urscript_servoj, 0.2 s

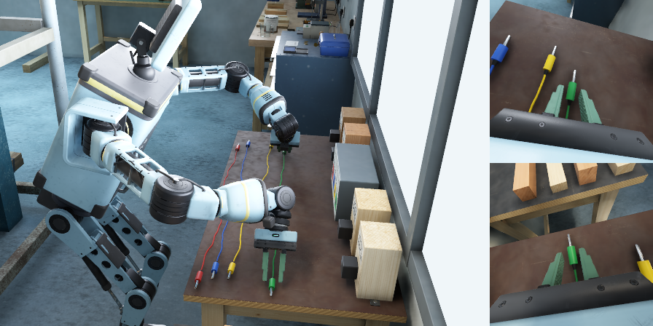R joints 107 45 -94 82 -129 103 128, 573 -445 25, 0 -66 -75, -100 0 -1, 30. L joints 119 35 -113 83 -112 100 141, 569 362 24, -1 65 -76, 100 0 -1, 30. Torso joints 390. Base. Camera 598 -1494 879, -9 89 -45, 99 11 2
servoj([1.8753, 0.7892, -1.6439, 1.4319, -2.2448, 1.7994, 2.2293]) # right
rq_move(186) # right
servoj([2.0821, 0.6052, -1.9690, 1.4543, -1.9570, 1.7392, 2.4551]) # left
rq_move(186) # left
set_torso([0.390])
set_base([0.000, 0.000, 0.0000])

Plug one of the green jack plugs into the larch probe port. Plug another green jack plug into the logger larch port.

servoj([1.8632, 0.7918, -1.6462, 1.4258, -2.2525, 1.7834, 2.2303]) # right
servoj([2.0705, 0.6099, -1.9725, 1.4525, -1.9672, 1.7262, 2.4563]) # left
